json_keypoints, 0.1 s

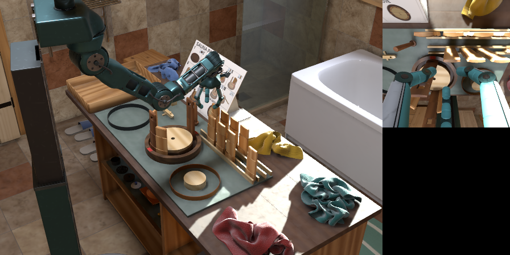R 561 206 1066, -8 -1 -100, -24 -97 3, 47, tips 0 -32 152, 28 16 152, -27 16 152. Base. Camera -20 -1516 2184, 23 79 -56, 96 -29 -1
{"arm": {"points": [570.9, 207.0, 1185.2, 569.3, 238.8, 1064.7, 553.4, 173.4, 1066.5], "thumb": [0.0, -31.9, 152.3], "index": [28.0, 16.2, 152.2], "middle": [-27.5, 15.9, 152.1]}, "base": [0.0, 0.0, 0.000]}

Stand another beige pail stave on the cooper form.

{"arm": {"points": [589.3, 199.7, 1153.9, 588.1, 230.7, 1033.2, 572.2, 165.0, 1035.4], "thumb": [0.0, -31.3, 151.6], "index": [27.2, 15.9, 152.1], "middle": [-27.4, 15.7, 152.1]}}
